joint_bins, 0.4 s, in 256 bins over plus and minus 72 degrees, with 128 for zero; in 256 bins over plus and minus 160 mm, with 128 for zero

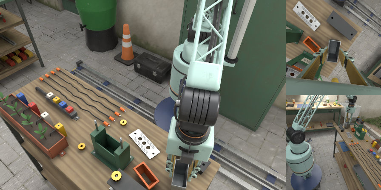R joints -4 37 90 0 54 0, 857 53 962, 0 0 -100, -6 100 0, 49. Torso joints 23. Base. Camera 1239 35 1695, -67 -21 -71, -30 95 0

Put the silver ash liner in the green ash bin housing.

129 122 121 128 141 115 52 128 128 128 128
